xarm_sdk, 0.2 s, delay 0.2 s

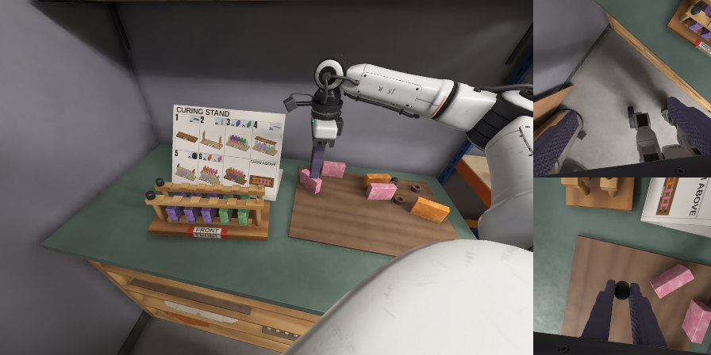R 431 -431 174, -1 -1 -100, 73 -69 0, 21. L 480 216 404, 0 0 -100, 0 -100 0, 128. Base. Head -36 40. Camera 139 -50 533, 62 -45 -64, -59 -81 0
right.set_servo_cartesian([430.7, -430.7, 173.8, 180.0, 0.4, 46.5])
right.set_gripper_position(137)
left.set_servo_cartesian([480.3, 215.8, 404.0, -180.0, 0.0, 0.0])
left.set_gripper_position(850)
base.move(0.0, 0.0, 0.0)
head.move(-35.9, 39.9)

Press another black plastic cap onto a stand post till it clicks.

right.set_servo_cartesian([476.6, -346.5, 192.3, 180.1, 0.2, 48.9])
right.set_gripper_position(0)
left.set_servo_cartesian([480.2, 215.8, 404.3, -180.0, 0.0, 0.0])
base.move(-0.2, 0.1, 0.0)
